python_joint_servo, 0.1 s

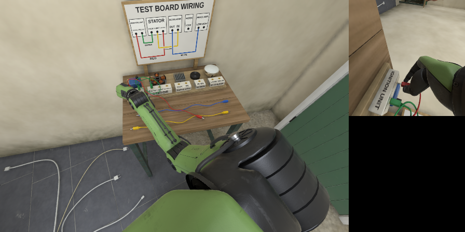R joints 23 2 83 -35 -71, 711 -214 73, 69 -59 -42, 66 75 4, 1, tips 10 34 124, 17 56 126, 7 44 67, -10 42 60. Torso joints 637. Base. Camera 107 -46 613, 46 -37 -81, -63 -78 0
arm.servo_j([0.408, 0.030, 1.455, -0.609, -1.240])
arm.gripper.move(0.001)
arm.move_thumb(0.010, 0.034, 0.124)
arm.move_index(0.017, 0.056, 0.126)
arm.move_middle(0.007, 0.044, 0.067)
arm.move_ring(-0.010, 0.042, 0.060)
torso.move(0.637)
base.move(0.000, 0.000, 0.000)

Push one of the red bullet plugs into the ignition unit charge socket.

arm.servo_j([0.407, 0.031, 1.445, -0.600, -1.238])
arm.gripper.move(0.000)
arm.move_thumb(0.012, 0.041, 0.123)
arm.move_index(0.017, 0.049, 0.124)
